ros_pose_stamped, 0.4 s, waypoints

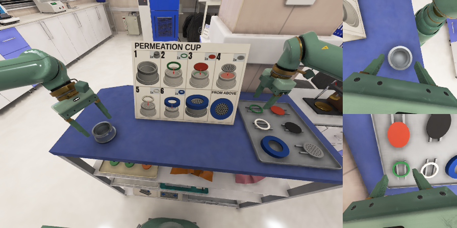R 595 -359 961, -1 0 -100, -99 -13 1, 67. L 419 289 963, -18 -38 -91, -90 43 0, 82. Base. Camera 172 5 1308, 67 5 -74, 7 -100 0
right_pose: {position: {x: 0.5951, y: -0.3590, z: 0.9610}, orientation: {x: 0.751, y: -0.660, z: -0.004, w: 0.001}}
right_gripper: {position: 0.0668}
left_pose: {position: {x: 0.4193, y: 0.2892, z: 0.9632}, orientation: {x: 0.522, y: -0.825, z: 0.114, w: 0.184}}
left_gripper: {position: 0.0820}
base: {forward: 0.0000, left: 0.0000, turn_left: 0.000}

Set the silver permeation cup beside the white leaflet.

right_pose: {position: {x: 0.5952, y: -0.3589, z: 0.9611}, orientation: {x: 0.752, y: -0.660, z: -0.005, w: 0.000}}
left_pose: {position: {x: 0.4145, y: 0.2800, z: 0.9352}, orientation: {x: 0.522, y: -0.824, z: 0.118, w: 0.185}}
